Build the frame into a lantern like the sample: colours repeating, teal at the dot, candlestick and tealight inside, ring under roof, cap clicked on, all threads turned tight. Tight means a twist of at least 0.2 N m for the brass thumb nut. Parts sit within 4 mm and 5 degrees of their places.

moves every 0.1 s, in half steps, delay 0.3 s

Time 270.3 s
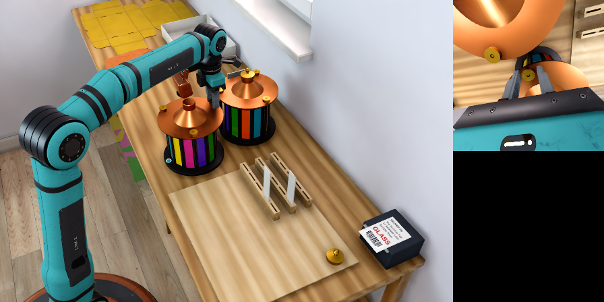C543 R483725547500600500543500410031

R499498497500640500500
R499498497500642500500
R499498497500642500500
R499498497500642500500
R499498497500642500500
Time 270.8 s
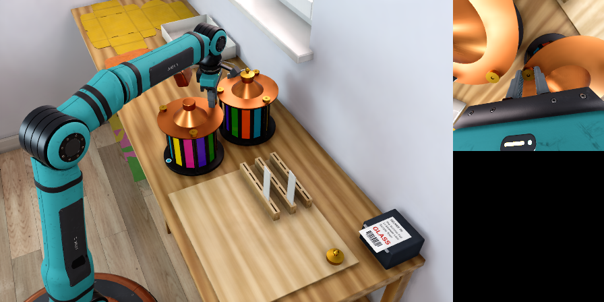C543 R483725547501600500463500407023

R498498496502642501500
R498498496502644501500
R498498496500644500500
R498498496500642500500
R498498496500634500500
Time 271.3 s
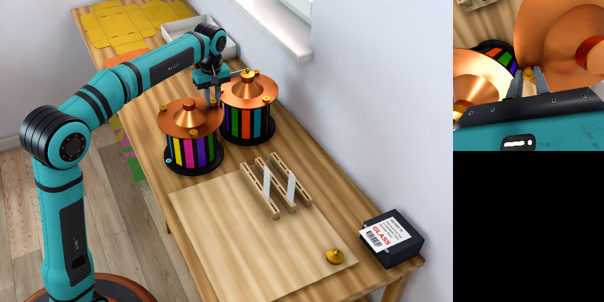C543 R483725547500600500402500479023

R498498496500598500500
R498498496500558500500
hold
hold
hold
